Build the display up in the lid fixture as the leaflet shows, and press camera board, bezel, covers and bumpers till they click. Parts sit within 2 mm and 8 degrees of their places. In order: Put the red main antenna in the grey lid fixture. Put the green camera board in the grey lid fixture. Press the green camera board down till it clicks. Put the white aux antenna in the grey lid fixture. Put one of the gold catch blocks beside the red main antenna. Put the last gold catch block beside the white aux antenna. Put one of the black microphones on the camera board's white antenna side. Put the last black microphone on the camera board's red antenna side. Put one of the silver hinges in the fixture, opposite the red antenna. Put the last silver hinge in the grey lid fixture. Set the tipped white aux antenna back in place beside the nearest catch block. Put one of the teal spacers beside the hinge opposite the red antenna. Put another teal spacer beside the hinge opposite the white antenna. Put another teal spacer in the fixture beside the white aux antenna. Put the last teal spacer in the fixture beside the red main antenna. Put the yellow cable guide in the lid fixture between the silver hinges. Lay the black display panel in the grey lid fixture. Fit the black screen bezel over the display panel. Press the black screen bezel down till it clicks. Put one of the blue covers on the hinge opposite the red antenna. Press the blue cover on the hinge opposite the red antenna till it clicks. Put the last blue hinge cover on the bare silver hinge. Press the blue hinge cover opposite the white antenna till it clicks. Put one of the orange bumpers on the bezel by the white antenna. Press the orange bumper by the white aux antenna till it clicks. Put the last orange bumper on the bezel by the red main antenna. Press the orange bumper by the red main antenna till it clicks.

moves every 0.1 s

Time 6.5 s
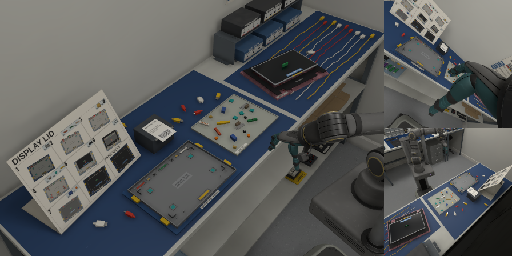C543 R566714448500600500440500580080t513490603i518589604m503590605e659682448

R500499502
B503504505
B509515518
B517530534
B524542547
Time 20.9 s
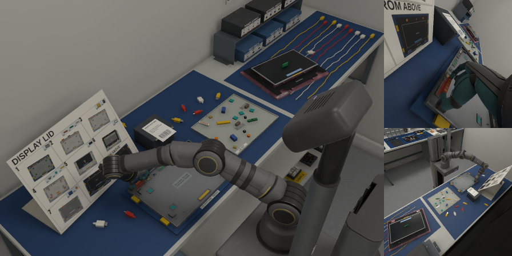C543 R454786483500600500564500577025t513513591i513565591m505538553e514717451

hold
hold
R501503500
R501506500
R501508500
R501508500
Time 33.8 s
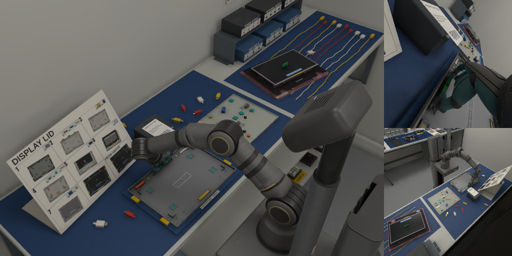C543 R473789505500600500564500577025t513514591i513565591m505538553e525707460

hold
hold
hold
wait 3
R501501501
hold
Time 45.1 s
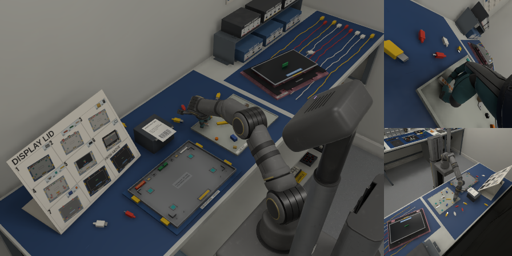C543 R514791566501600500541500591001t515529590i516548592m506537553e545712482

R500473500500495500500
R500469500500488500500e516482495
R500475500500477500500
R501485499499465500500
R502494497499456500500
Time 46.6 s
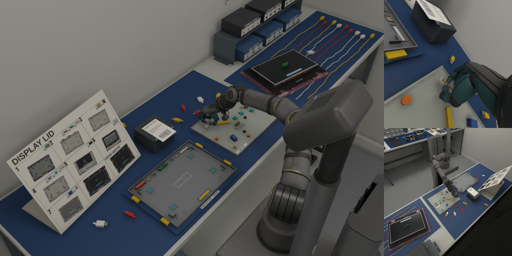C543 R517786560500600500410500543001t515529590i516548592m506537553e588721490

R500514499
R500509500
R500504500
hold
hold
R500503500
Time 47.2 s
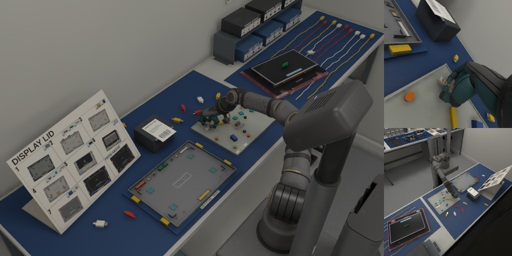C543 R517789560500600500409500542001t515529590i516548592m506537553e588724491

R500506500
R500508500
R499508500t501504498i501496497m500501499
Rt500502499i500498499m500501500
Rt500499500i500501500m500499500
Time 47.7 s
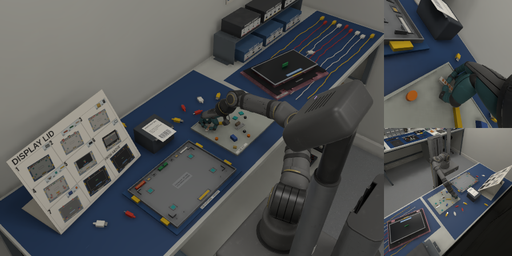C543 R517791560500600500409500542001t515529590i516548592m506538553e588725491

R500501500t500498500m500499501
Rt500498500i500502500
Rt500497500i500503500
Rt500497500
Rt500499500i499504500m500500502
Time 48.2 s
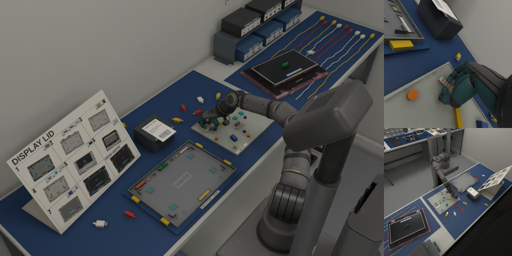C543 R517792560500600500409500542006t515525590i516551592m506537554e588725491

Rm500500503
hold
Rm500500501
hold
hold
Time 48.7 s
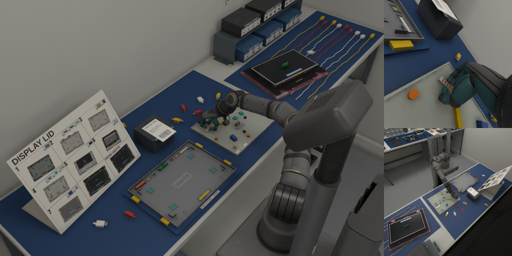C543 R517792560500600500409500542007t515526590i515554592m506537556e588725491

hold
R500496500
R500491500t500497500i500503500m500500501
R500483500500504500500t499491500i499508499m500500504
R500477500500510500500t498487501i498513499m500500505
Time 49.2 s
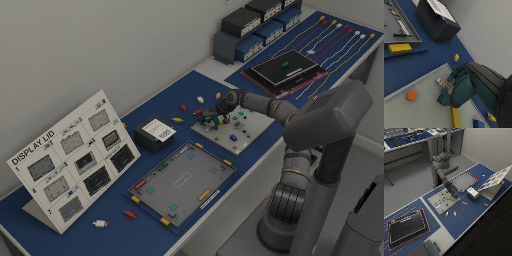C543 R517788560500600500410500543014t514521590i514558591m506536558e588724491

R500475499500521500500t498485503i498514501
R501477499500532500500t499490501m500500503
R500484498500541499500
R500491498500547499500
R501496499500550500500
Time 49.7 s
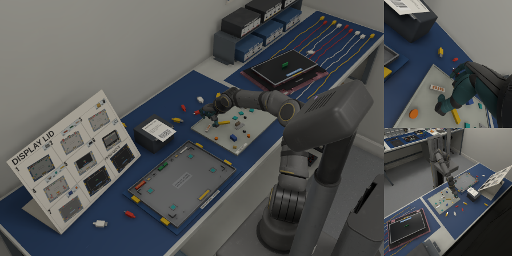C543 R518782559501600499442501581032t513509592i512570593m506536562e579705483

R502497500500551501500e439467474
R502496501501552501500
R501497501501552500500
R501498500501550499500e457502491
R501500500501547499500
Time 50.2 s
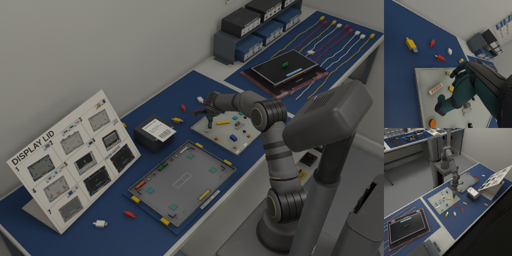C543 R518781559500600499510501599032t513509592i512570593m506536562e556697474

R501505499501538499500
R501509499500528499500
R500511499500516499500
R500510500500508500500
R500506500
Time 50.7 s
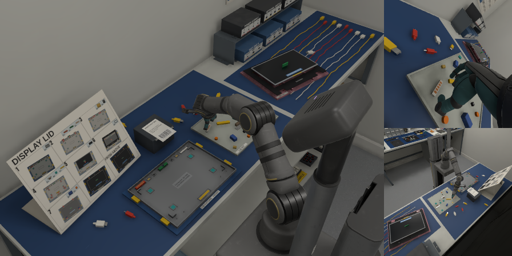C543 R519784559500600500541500591032t513509592i512570593m506536562e549701475

hold
hold
hold
R500504501
R499508501
R499513501500499500500
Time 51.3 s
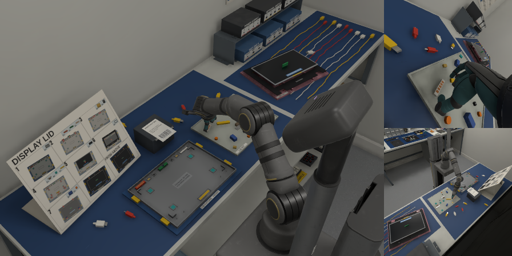C543 R518786559500600500541500591032t513509592i512570593m506536562e548702476

R498515501
R499516501
R498514501500499500500
R499509501
hold
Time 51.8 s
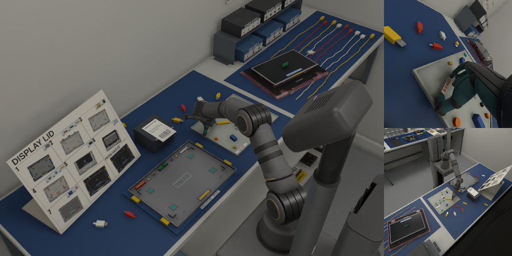C543 R518791560500600500540500592032t513509592i512570592m506536562e547705478

hold
Rt500502499i501498499
Rt500505499i501495499
hold
Rt500505500i500495500
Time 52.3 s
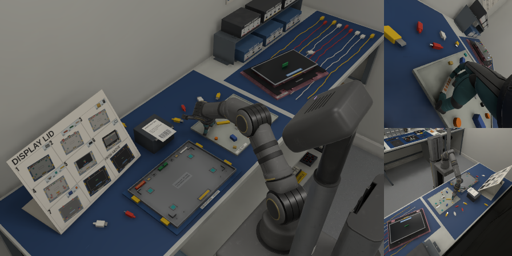C543 R518792560500600500540500592026t513512591i513567591m506536562e547705478

Ri500499500
Rt500502500i500498500
Rt500504499i500495499m500500498
Rt500506499i501493499m500500497
hold
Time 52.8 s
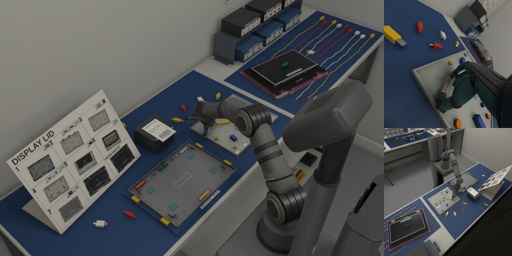C543 R518792560500600500540500592025t513514591i513566591m506537560e547705478

Rt501506499m500500497
Ri501493499m500500497
hold
Rm500500497
hold
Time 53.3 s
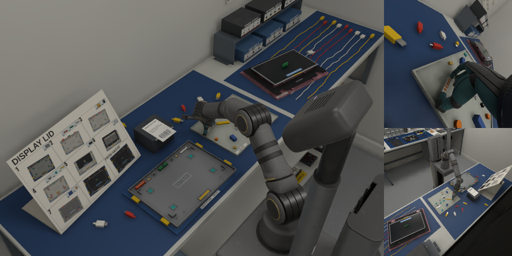C543 R518792559500600500540500592024t513514591i513565591m506537556e547705478

hold
R500496500t500506499m500500498
R499491499
R496483495500502500500
R491478489500504500500m500501499
R481475476500507500500
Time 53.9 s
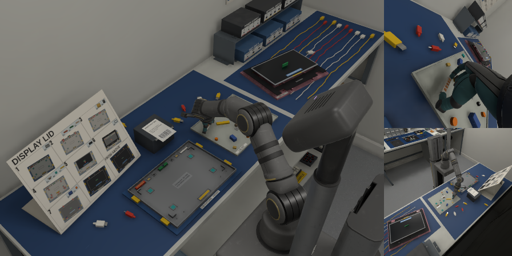C543 R517787558500600500542500591025t513513591i513565592m506537554e547703476

R471477464499510500500
R460483451499512500500
R455491445499513499500e481494482
R455498444500513499500
R459502449500513499500
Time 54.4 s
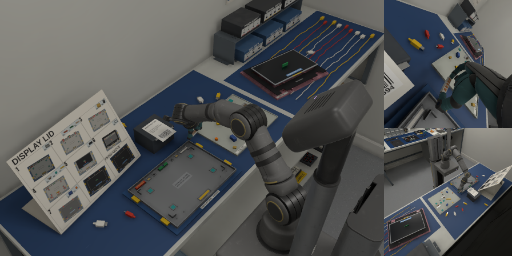C543 R502781539500600500556500583025t513513591i513565592m506538553e540699468

R469508461500511500500
R478513473499508500500
R489514487
R495511495
R499506499
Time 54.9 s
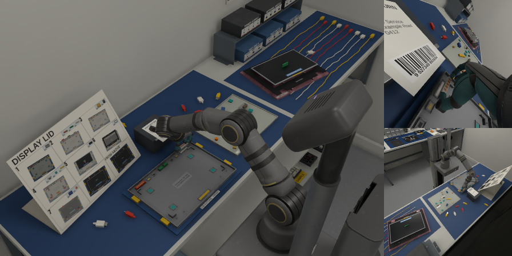C543 R493785528500600500564500577025t513513591i513565592m506538553e534702466

R500503500
hold
hold
hold
R501502500
R502505499
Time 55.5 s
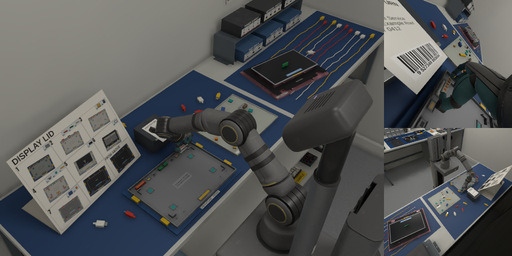C543 R493786528500600499564500577025t513513591i513565592m506538553e534702466

R502508499
R501509500
R500507501
hold
hold
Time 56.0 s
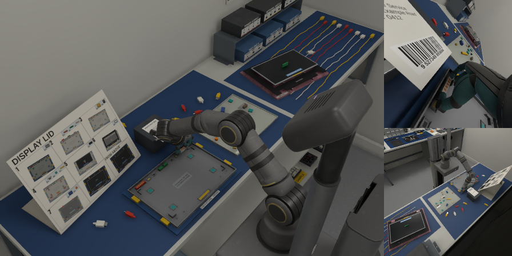C543 R493789528500600499564500577025t513513591i513565592m506538553e533703467

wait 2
R501501500
R501502500t500505499i501495498
Rt500502500i500498500
Rt500499500i500501500
R500501500t498499500
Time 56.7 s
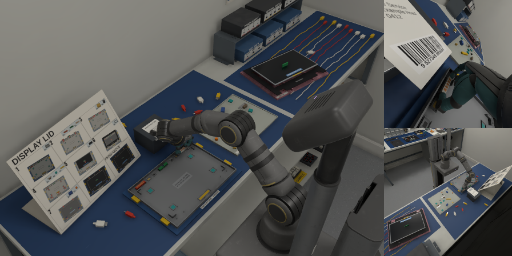C543 R493790528500600500564500577026t513513591i513566591m506538553e533703466

Rt500498500i500502500
Rt499497500i499502500
hold
Rt500497501i500502501
hold
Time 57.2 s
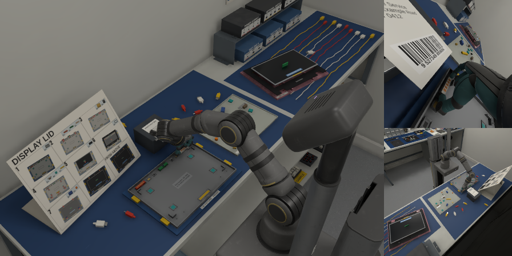C543 R493790528500600499564500577030t512510591i513569591m506538553e533703467

Rt501500500
Ri500501500
Rt500499500m500499509
Rt500502500i500497499m500499508
Rt500505500i501494499m500500504
Rt500504499i501496499m500500498
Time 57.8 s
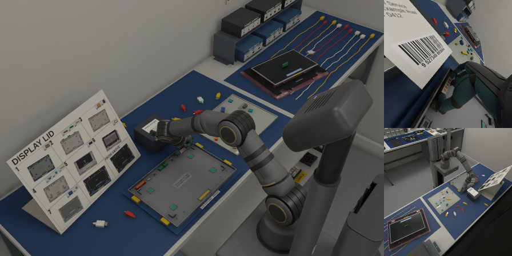C543 R493790528500600499564500577027t513512591i513567591m506537560e533703467

R500498500t500498500i500502500m500500502
R500495500t499497500
R503488501500502500500t500502500i500498500
R509482501500506500500t500506499i500494499m500500499
R520478502500514500500t501509499i501492499m500500497
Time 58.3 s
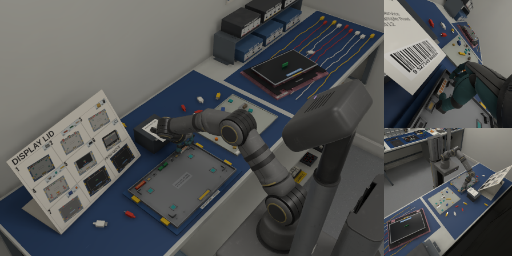C543 R494786528500600499567500574023t513514590i513564591m506536561e534702466

R535479502500524500500t501504500i500497501m500500501
R549484504501534500500t501507500i500496501
R561490504500542500500t501506500i500496501
R568496504500546500500i501495500e518498511
R571499504500548500500t500501500i500496500e520500514
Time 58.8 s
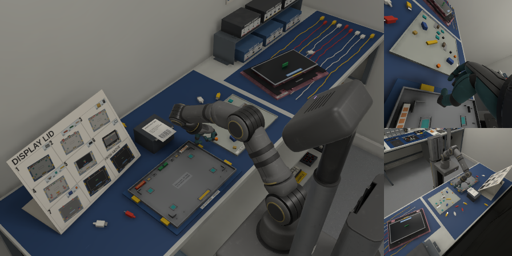C543 R516781529499600500595501531012t514522590i514558591m506536563e539699467

R570500504500547499500t501500500
R567500504500545499500t500501500i500499500
R557502503499539499500t500499499i500497499m500500499
R543506503500530500500t500501500i500499500m499500500
R527509502500519500500i500498500
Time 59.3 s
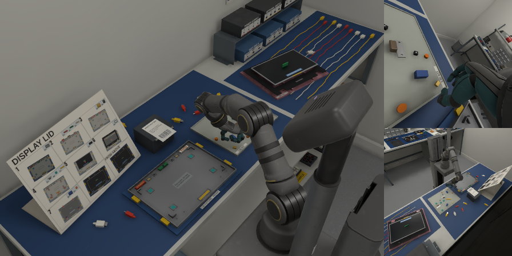C543 R540782531500600500597500474010t514523590i515555591m505536562e547700473

R514510501i500501501
R505508500i500501500
R501505500500501500500
hold
hold
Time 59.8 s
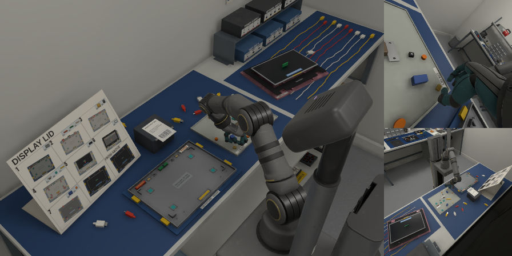C543 R543785531500600500595500469010t514523590i515556591m505536563e547701474

hold
R500503501500499500500
R500507501500498500500
R500512501500497500500
R500515501500497500500
R500515501500497500500
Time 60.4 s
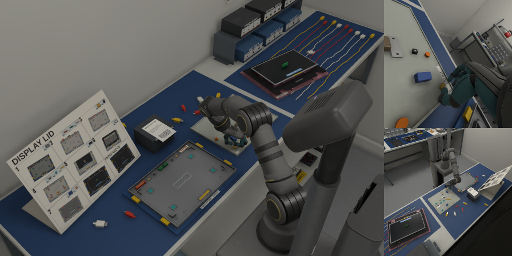C543 R543789531500600500596500472010t514523590i515556591m505536563e547702475

R500513501500497500500
R500509501
hold
hold
Rt500502500i500497500
Rt500505500i500495500
